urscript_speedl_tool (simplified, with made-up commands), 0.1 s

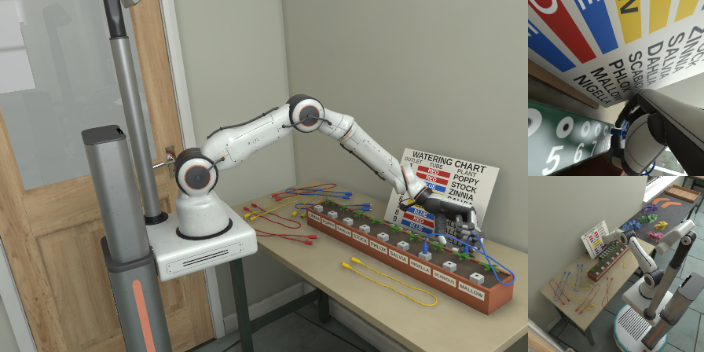R 537 715 1183, 1 68 -73, 100 0 2, 5, tips 23 50 154, 25 89 157, 9 64 90, -14 61 80, -32 59 72. Base. Camera 1558, -3 33 94, 100 10 0

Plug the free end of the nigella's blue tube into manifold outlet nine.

speedl(in_tool([-0.011, 0.008, -0.081, 0.00, 0.00, 0.00]), a=5)
rq_move(224)
set_thumb([0.000, -0.009, 0.010])
set_index([0.000, 0.000, 0.000])
set_middle([0.000, -0.011, 0.035])
set_ring([0.000, 0.007, 0.053])
set_little([0.008, -0.013, 0.022])
set_base([0.000, 0.000, 0.00])
